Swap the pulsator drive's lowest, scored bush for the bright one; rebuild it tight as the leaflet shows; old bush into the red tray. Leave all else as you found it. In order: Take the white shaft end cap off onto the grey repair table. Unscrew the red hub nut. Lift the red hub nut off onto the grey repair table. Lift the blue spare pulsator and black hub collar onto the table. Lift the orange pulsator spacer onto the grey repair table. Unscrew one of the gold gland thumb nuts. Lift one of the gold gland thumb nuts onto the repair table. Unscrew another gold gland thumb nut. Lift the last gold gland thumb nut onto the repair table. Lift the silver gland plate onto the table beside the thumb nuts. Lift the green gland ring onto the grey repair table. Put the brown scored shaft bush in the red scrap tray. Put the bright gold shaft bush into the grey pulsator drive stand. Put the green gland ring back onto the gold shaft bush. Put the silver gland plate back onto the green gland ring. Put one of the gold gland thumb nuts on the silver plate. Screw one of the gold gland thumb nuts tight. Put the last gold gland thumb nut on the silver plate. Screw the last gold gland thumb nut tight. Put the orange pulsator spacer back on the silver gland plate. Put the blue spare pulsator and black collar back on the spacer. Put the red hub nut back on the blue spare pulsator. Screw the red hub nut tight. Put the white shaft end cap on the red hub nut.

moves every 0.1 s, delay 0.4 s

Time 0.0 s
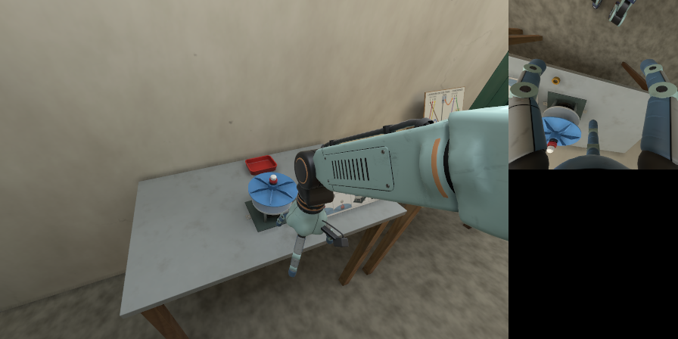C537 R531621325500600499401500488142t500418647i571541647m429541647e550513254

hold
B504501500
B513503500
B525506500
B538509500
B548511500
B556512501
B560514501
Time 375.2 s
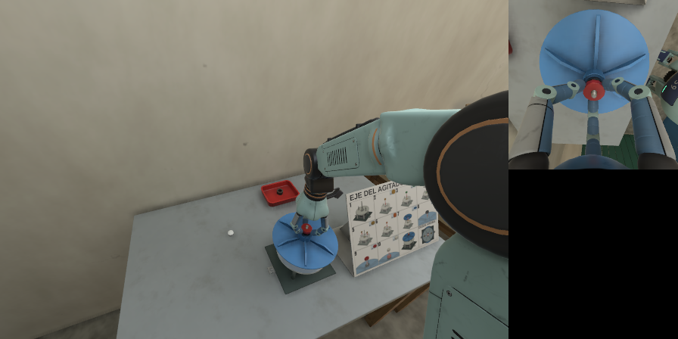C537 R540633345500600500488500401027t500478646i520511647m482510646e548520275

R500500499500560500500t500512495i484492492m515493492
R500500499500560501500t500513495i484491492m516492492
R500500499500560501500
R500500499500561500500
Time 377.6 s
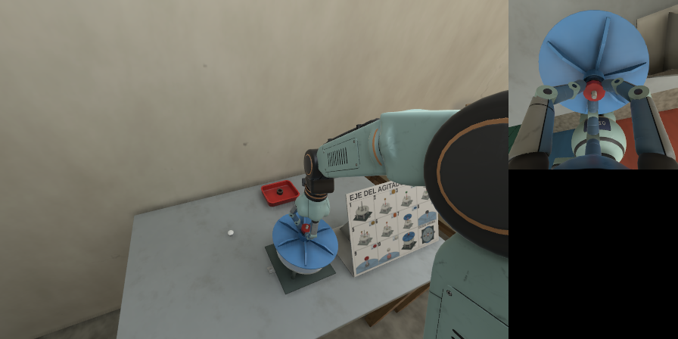C537 R541633345500600500582500443026t500480646i519512646m482510646e548520275

hold
hold
R501500500t500509496i488492494m513495494
Rt500503499i496497499m504498499
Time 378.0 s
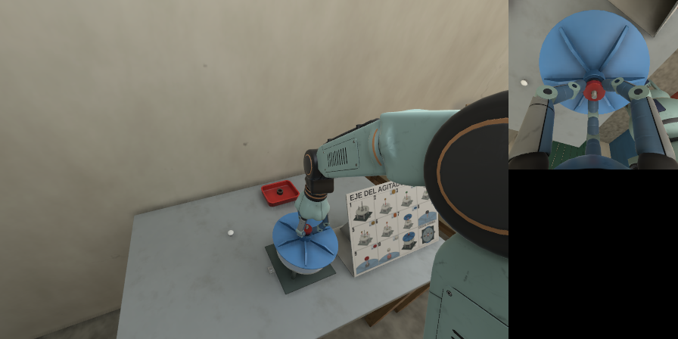C537 R541633345500600500532500405026t500480646i520512646m483510646e548520275

Rt500499500i501501500m499501500
Rt500497500i503502500m497502500
Rt500496500i503502500m497502500
hold
Ri501500500
Rt500499500m498501500
R500500500500496500500t500499500
R500499500500477500500t500499500
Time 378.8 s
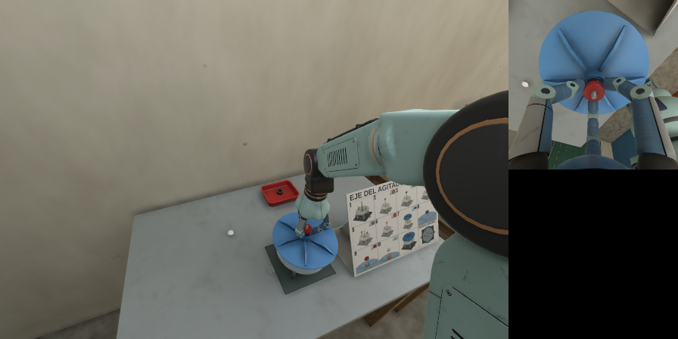C537 R541633345500600500531500405033t500476646i522513647m479512646e548520275

R500499501500456500500m499501500
R500500501500446500500
R500501500500444500500
R500500500500445499500
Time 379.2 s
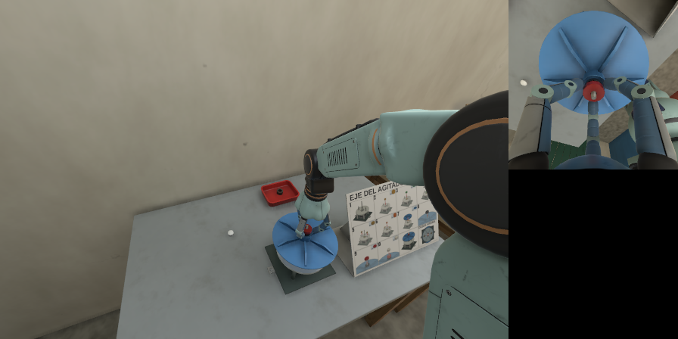C537 R541633345500600500537500407037t500474646i523513647m477513647e548520275

R501500500500444499500
R500500500500444500500
R500500500499444500500
R500500500500444499500
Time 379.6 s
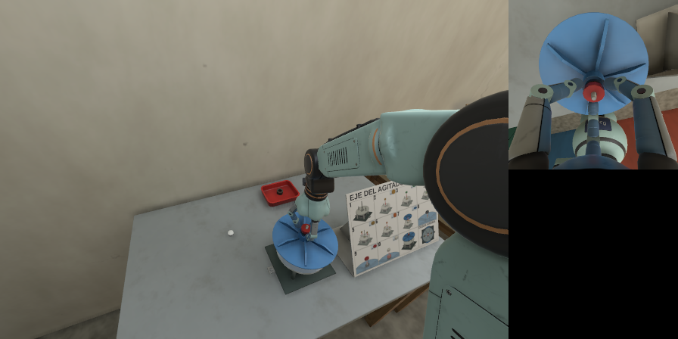C537 R541633345500600500592500462038t500474646i523513647m477514647e548520275

R500500500500445499500
R500500500500444500500
R500500500499444500500
R500500500499444499500
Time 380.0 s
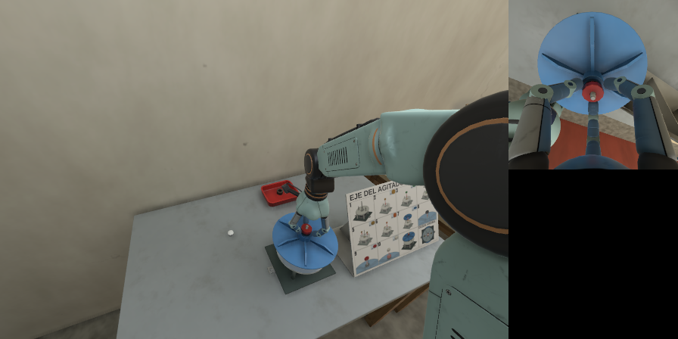C537 R541633346500600500590500543038t500474646i523513647m477514647e548520275

R500500500500444499500
R500500500500444500500
R500500500500444500500
R500500500500444499500
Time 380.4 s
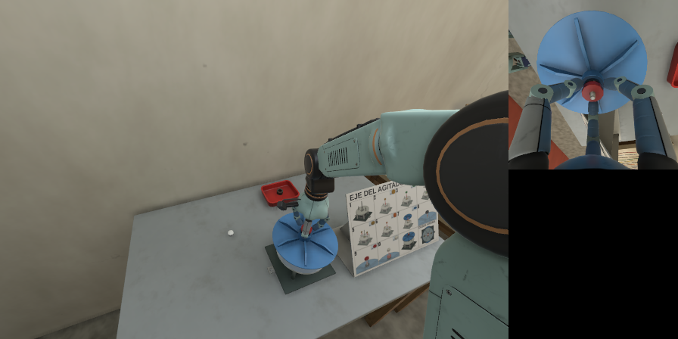C537 R541633345500600500529500596038t500474646i523513647m477514647e548520275

R500500500500444499500
R500500500499444499500
R500500500499444499500
R500500500500445500500
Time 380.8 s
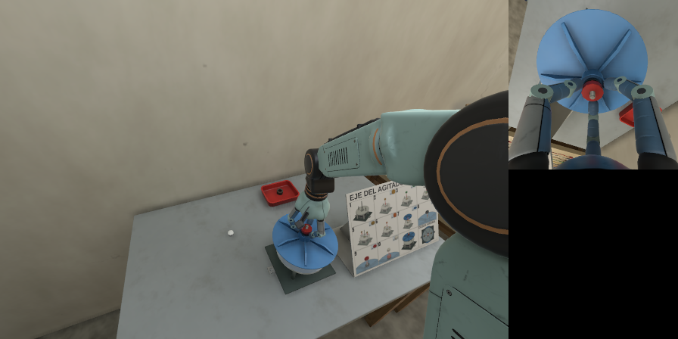C537 R541633345500600500448500586038t500474646i523513647m477514647e548520275

R500500500500445500500
R500500500500444499500
R500500500500444499500
R500500500500445500500
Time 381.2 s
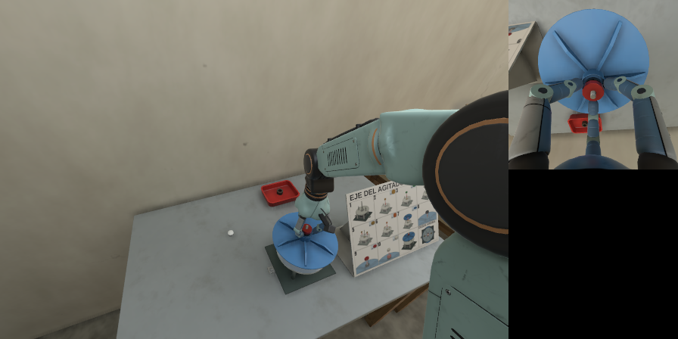C537 R541633345500600500402500519038t500474646i523513647m477514647e548520275

R500500500500445500500
R500500500500445499500
R500500500500448499500
R500500500500468500500
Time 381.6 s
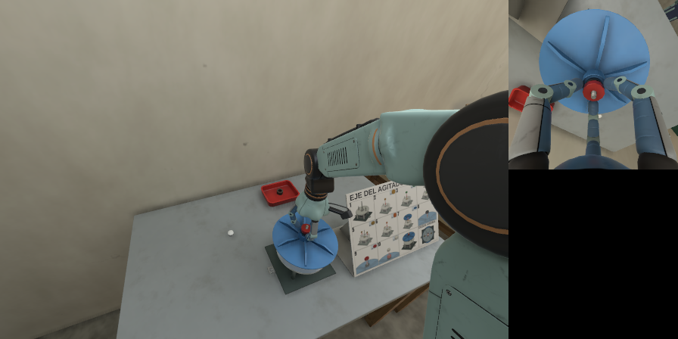C537 R541633345500600500420500440038t500474646i523513647m477514647e548520275

R500500500500488500500
hold
hold
Rt500505500i495497500m504497500
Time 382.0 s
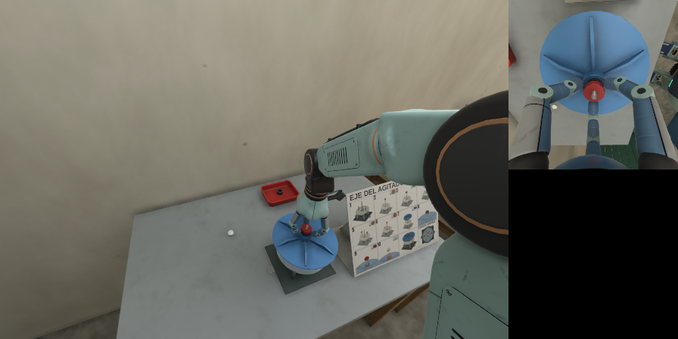C537 R541633346500600500485500401038t500474646i523513647m477514647e548520275

hold
Rt500505500m504498500
R500500500t500505500i500500499m505498500
Rt500502499i496498498m503499499
Rt500506497i489494495m509495496
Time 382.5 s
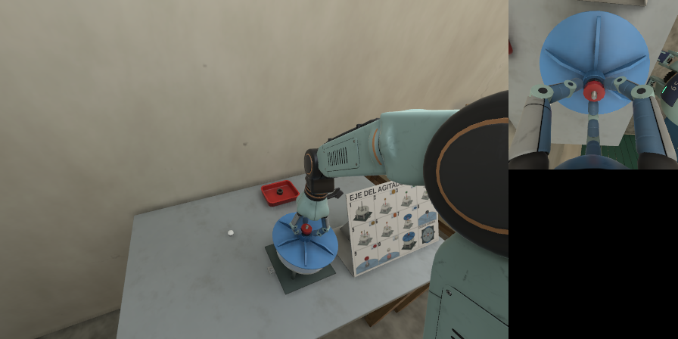C537 R541633346500600500489500401036t500475646i522513647m477513647e548520275

Rt500509496i485491494m512493494
Ri486492494
R500500500500504500500
R500500500500525500500
R499500500500547500500
R499500500500557501500t500509496i486493494m512493494
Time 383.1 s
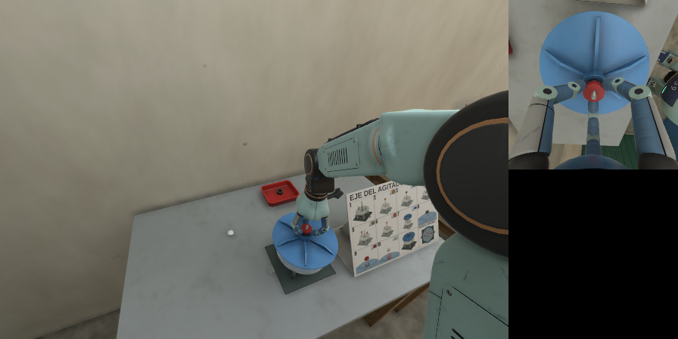C537 R541633345500600500489500401028t500479646i520512647m481511647e548520275

R500500500500559501500t500510495i484492493m513492493
R500500500500561500500t500512495i482492492m514491493
R499500500500560500500m515490492
R499500500501560501500t500512495
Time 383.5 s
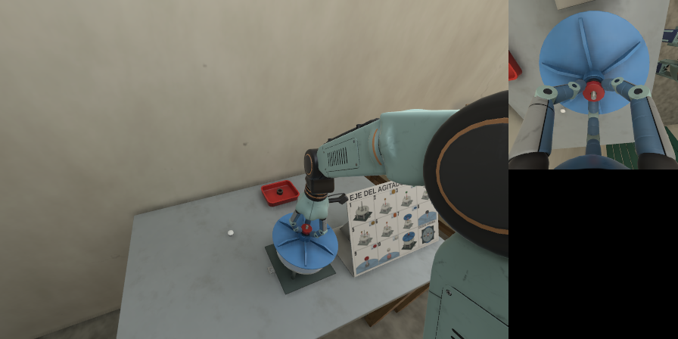C537 R541633345500600500454500411028t500479646i520511647m481511646e548520275

R499500500501560501500t500513494
R499500500500561501500
R499500500500560501500
R500500500500560501500
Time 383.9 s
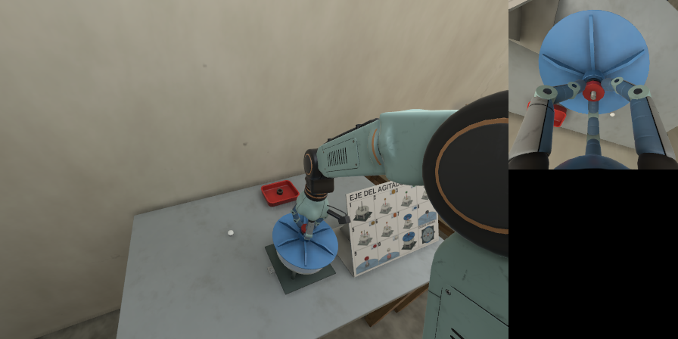C537 R541633345500600500402500480027t500479646i520511646m482511646e548520275

R499500500500559501500
R499500501500559500500
R499500501500561500500
R499500500501560501500
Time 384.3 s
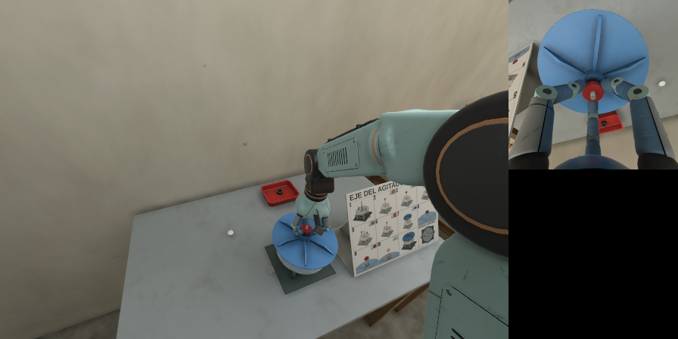C537 R541633345500600500424500565027t500479646i519511646m481510646e548520275

R500500500501559501500
R500500500500559500500
R500500501500560500500
R499500501501560500500
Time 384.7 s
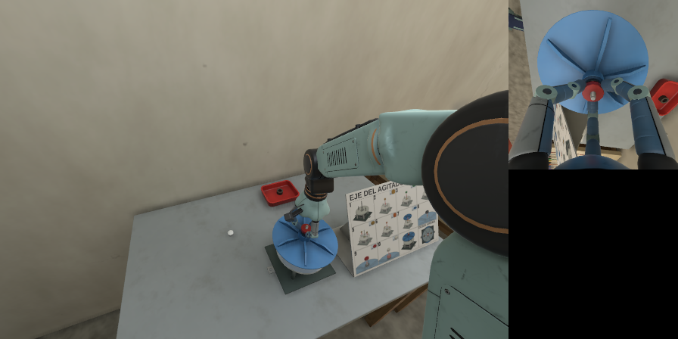C537 R541633345500600499504501600027t500479646i519511646m481510646e548520275

R500500500501561501500
R500500500501561501500
R499500501500560500500t500510496i485493494m512489493
R499500501500560500500t500512495i483494492m512487492
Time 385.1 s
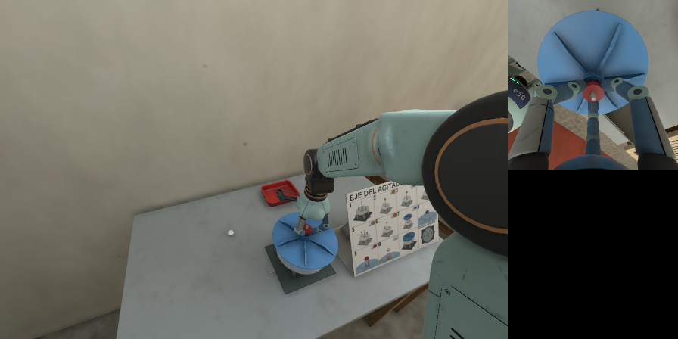C537 R541633345500600500580500560027t500479646i519511646m481511646e548520275

R500500501500560501500i481495492m511483492
R500500501501560501500i480497492m510481492
R501500500500556500500i479500492m511484492
R500500499500536500500t500510496i481504494m510484493
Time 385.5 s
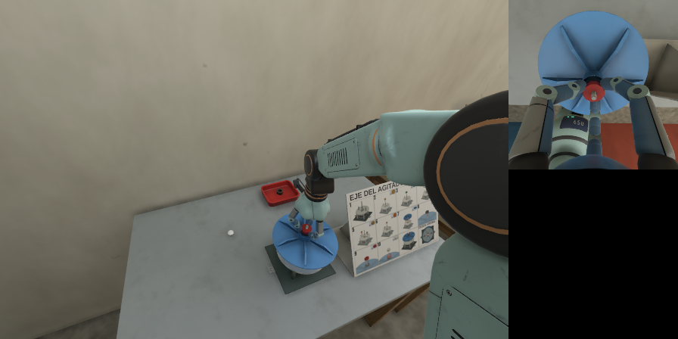C537 R541633345500600500597500474027t500479646i521508647m484515646e548520275

Rt500511495i479507493m510480491
R500500499500503500500i479508493m509478491
hold
Rt500508496i484503495m509485493
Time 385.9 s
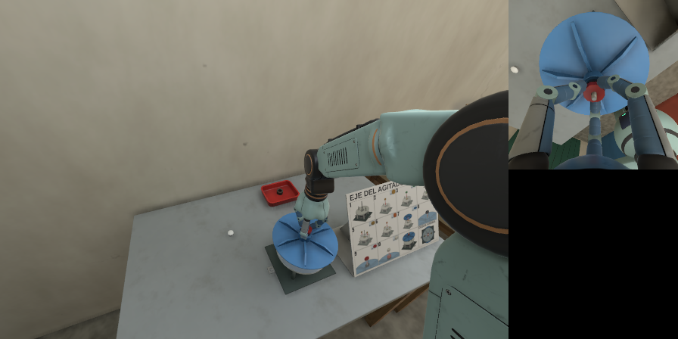C537 R541633345500600500543500410026t500480646i521503646m483515646e548520275

Rt500503499i495501499m503495499
Rt500499500i501501500m499501500
Rt500497500i503502500m497501500
Rt500495500i504504500m495502500
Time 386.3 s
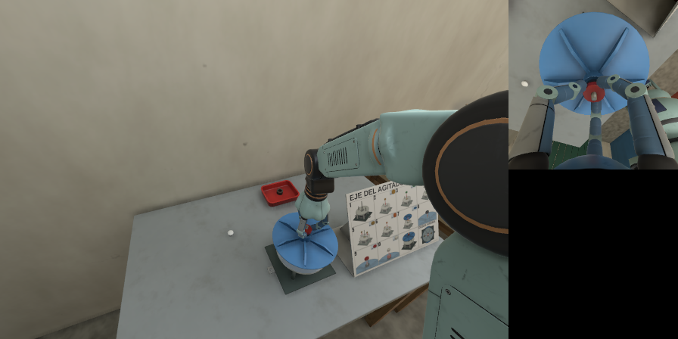C537 R541633346500600500532500405026t500481646i521503646m484515646e548520275

Rt500492500i506508500m492501500
R500499500i503510500m494499500
Ri500508501m496498501
Rm498498501
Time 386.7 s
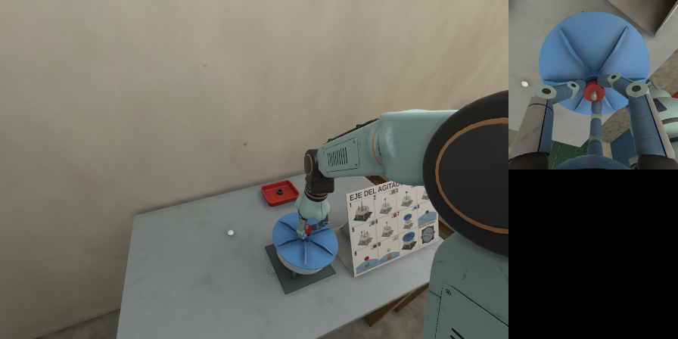C537 R541633345500600500532500405031t500478646i524503646m482517646e548520275

Rm499498500
R500498500i499501500
R500490500
R499480500
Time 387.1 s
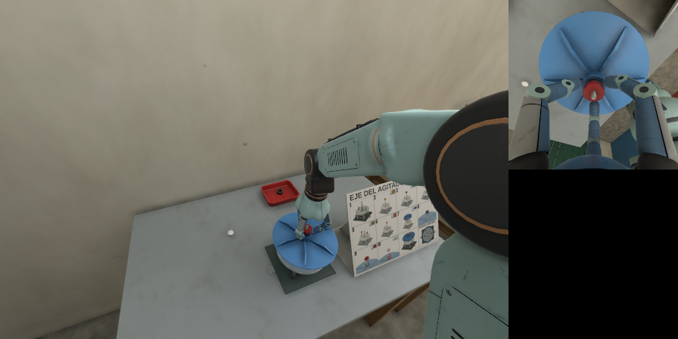C537 R541633345500600500532500405043t500470646i526513646m475516647e548520275

R496473501500498500500
R491473503500496500500
R482485508500492500500
R473500512500488500500
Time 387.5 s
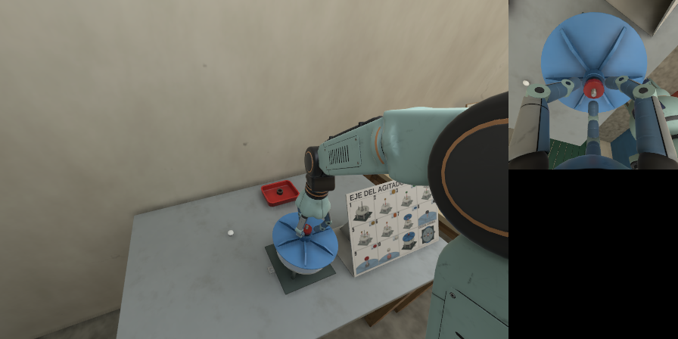C537 R541630345500600500532500405043t500470646i525514647m475515646e548519274

R466512515499484500500
R462517516500482500500
R459519517500481500500
R459519517500482500500
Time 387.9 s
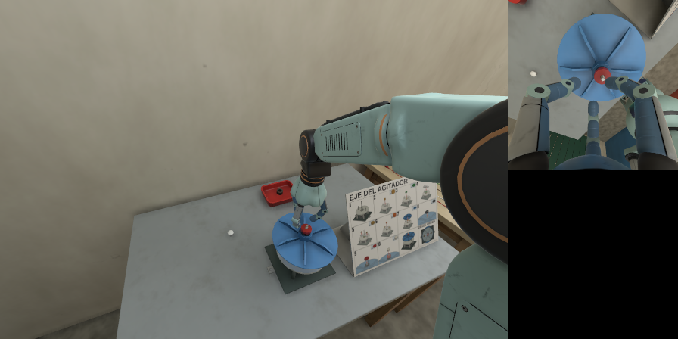C537 R535622348500600500540500408043t500470646i525514647m475514646e548518271

R460520517500482501500
R460520517501482501500
R460519517501481501500
R460519517501481500500
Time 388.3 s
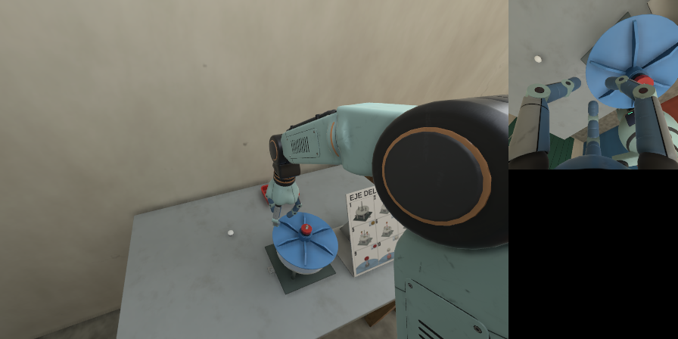C537 R518629355501600499563499422043t500470646i525514647m475514646e542523281

R459520517500482500500
R460521516500482501500
R461525516501482501500
R464531515501483501500
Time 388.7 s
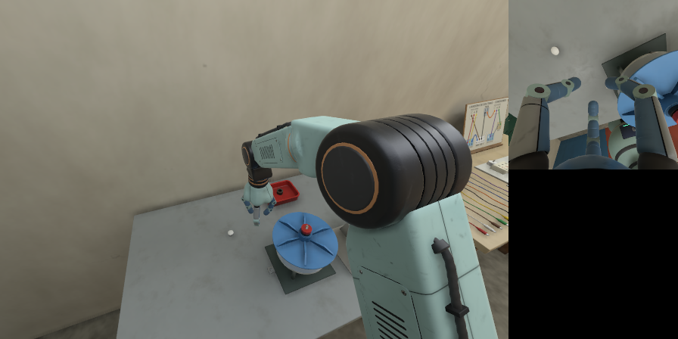C537 R501637362500600500582500443043t500470646i525514647m475514646e533531291

R470538513500486501500
R478542510500490501500
R487540506501494500500
R495533502
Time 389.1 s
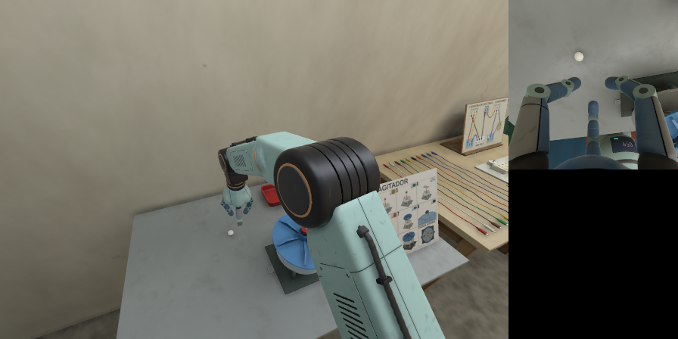C537 R483647369500600500594499467043t500470646i525514647m475514646e523543300

R499524500
R500515500
R500507501
hold
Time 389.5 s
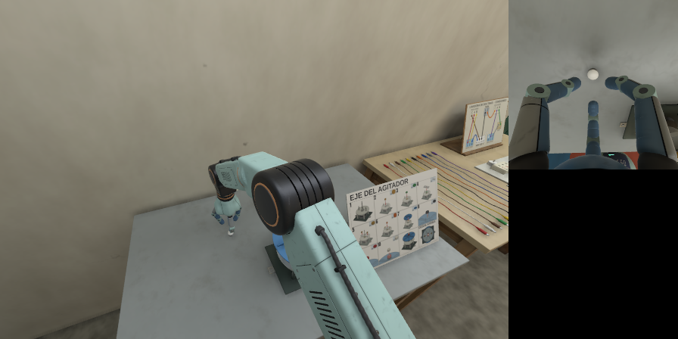C537 R475664372501600499598499480043t500470646i525514647m475514646e515557307

R501501500
hold
R500500500
hold
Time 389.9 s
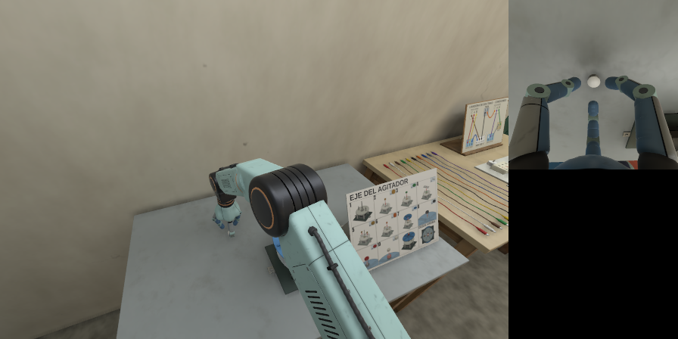C537 R475670372500600500598500480043t500470646i525514647m475514646e514561309

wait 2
R500510500t500502500i496498499m503498499
R501518501t500509497i488493495m512493495
R501519501t500503499i495497498m505497498
R500513501t500509497i488493495m512493495
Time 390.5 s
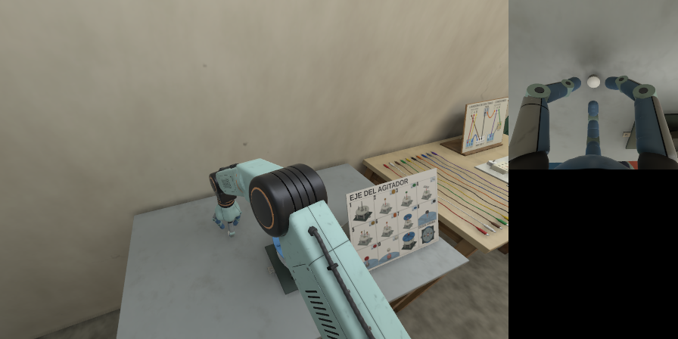C537 R475670372500600500598500480043t500470646i525514647m475514646e514561309

R500507500t500496502i507504503m493504503
R500502500
R500501500i510506504m490506504
Ri504503501m496502501
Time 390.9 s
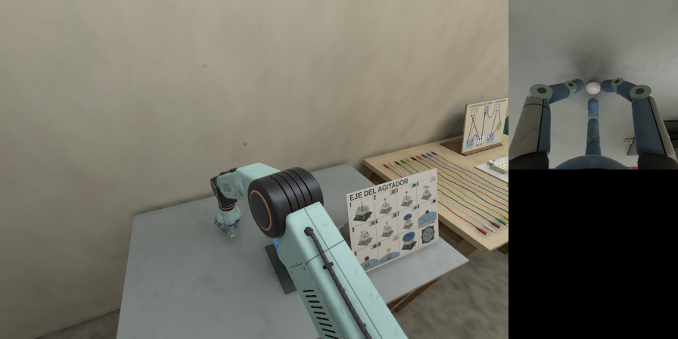C537 R475676373500600500598500480027t500476644i518510644m482510643e513565311

Ri501501500
hold
hold
Rt500504500i496498500m504498500
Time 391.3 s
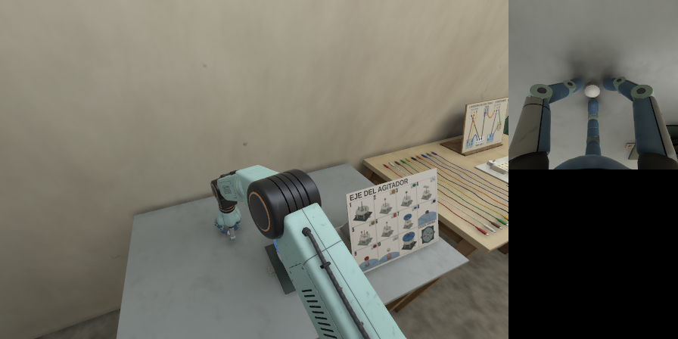C537 R475678373500600500598500480038t500473646i523513646m477513646e513566311

hold
Rt500504500i496498500
Rt500504500i496497500m504498500
Rt500504500i496497500m504498500
Rt500504500i496497500m504498500
Rt500504500i496498500m504498500
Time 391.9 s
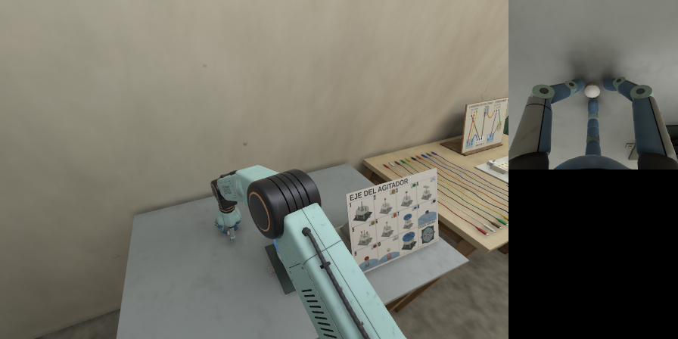C537 R475678373500600500598500480033t500476646i521513647m479512646e513566311

Rt500504500i496498500m504498500
Rt500502500i495498500m504498500
Rt500504498i494496497m506497497
Rt500509495i487493492m512493493
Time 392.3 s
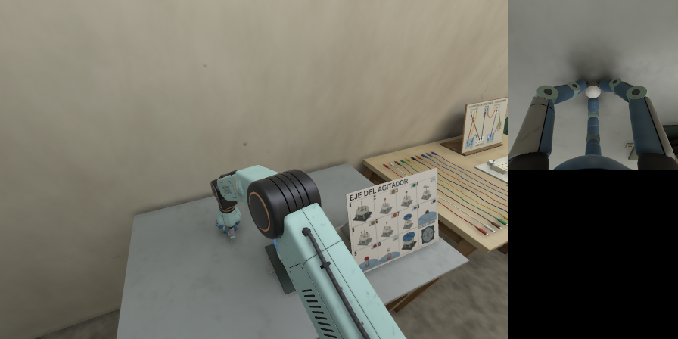C537 R475678373500600500598500480023t500480646i517510647m483510646e513566311

Rt500514493i482490489m517490489
R500498500i483491490
R500494500
R500492500m516491491
R500494500
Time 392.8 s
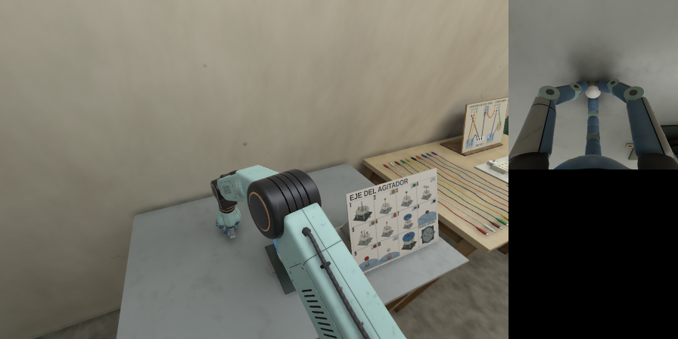C537 R475678373500600500598500480019t500482646i515508646m485509646e513566311

R500497500
hold
hold
hold
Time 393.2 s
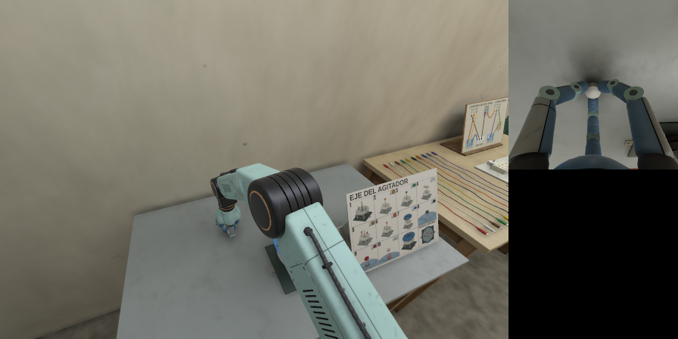C537 R475675373500600500598500480018t500483646i514508646m485509646e513565311

R501490499
R502478499500499500500
R505465498500497500500
R510458496500495500500
R518456492500492500500
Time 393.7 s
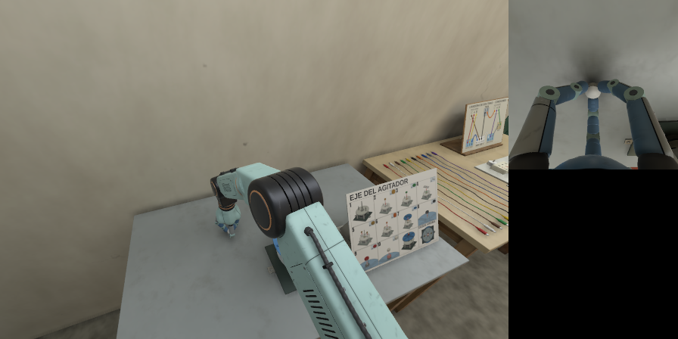C537 R475675373500600500598500480018t500483646i514508646m485509646e513564311

R526457489499489500500
R532462486499485500500
R536466485499483500500
R539469484499482499500
